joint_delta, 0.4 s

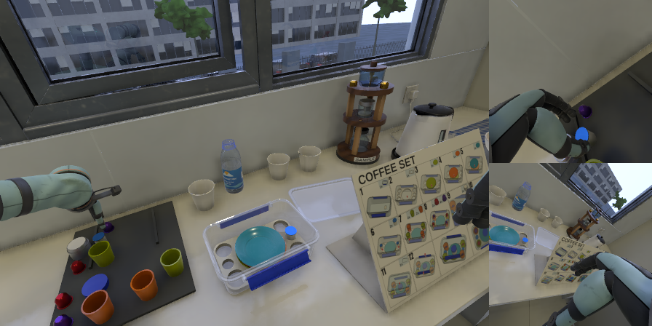R joints 157 68 -89 129 139 -100 123, 363 -77 1138, 0 0 -100, 100 0 0, 81, tips 13 -10 103, 18 89 104, 3 90 105. L joints 76 105 -86 91 84 -63 99, 484 632 857, -1 0 -100, -49 -87 1, 39, tips 13 -13 105, 18 -65 106, 3 -65 105. Torso joints 161. Base. Camera 207 37 1297, 78 36 -51, 37 -92 -9

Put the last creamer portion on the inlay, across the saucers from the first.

R500501500500500500500500 L477502493452507540467501t500500500i500501500m500500500 B500500500
